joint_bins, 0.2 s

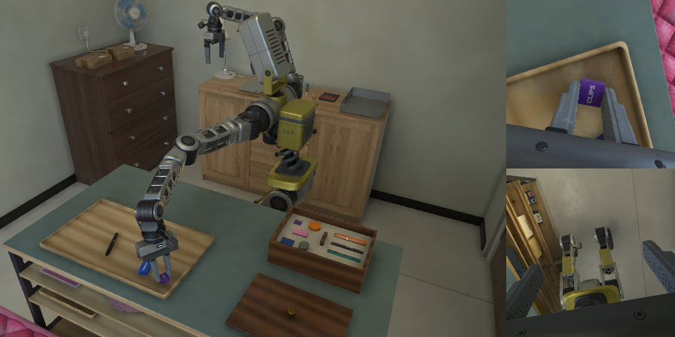R joints 156 15 -126 72 -29 103 -137, 390 -103 1246, 0 0 -100, 0 -100 0, 110. L joints 95 68 104 40 63 69 47, 30 810 865, -23 13 -97, 48 87 0, 25. Torso joints 358. Base. Camera -554 1466 1747, 36 -78 -51, -90 -44 4

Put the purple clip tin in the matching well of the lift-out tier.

128 128 128 128 128 128 128 255 145 121 103 142 135 135 118 34 128 128 128 128
